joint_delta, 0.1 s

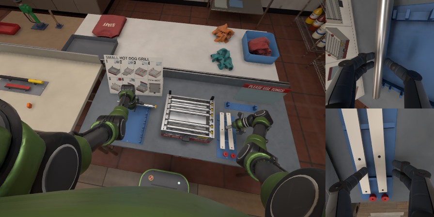R joints 30 23 46 33 -93 52, 502 -396 59, 0 0 -100, 5 -100 0, 53, tips 0 -36 145, 12 35 147, -12 35 147. L joints 9 25 42 -2 -79 -9, 606 300 44, 45 0 -89, -89 0 -45, 19, tips 0 18 144, 12 -18 146, -12 -18 146. Torso joints 829. Base. Camera 99 10 1015, 46 8 -89, 17 -99 0

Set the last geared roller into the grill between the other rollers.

Rt500500500i500500500m500500500 L499450664506398501485t500480492i500516494m500518493
